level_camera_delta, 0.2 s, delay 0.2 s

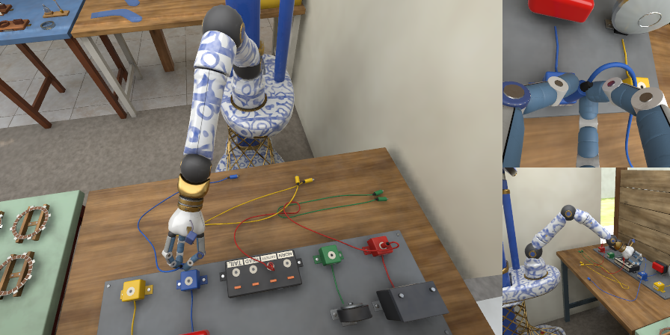R -191 618 93, -20 61 -77, -97 -1 25, 5, tips 0 -16 146, 4 6 143, -6 6 145. Base. Camera 764, -2 85 52, 100 2 0

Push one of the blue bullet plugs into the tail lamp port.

R500526455487491514528t500532479i471480471m533478465 B500500500
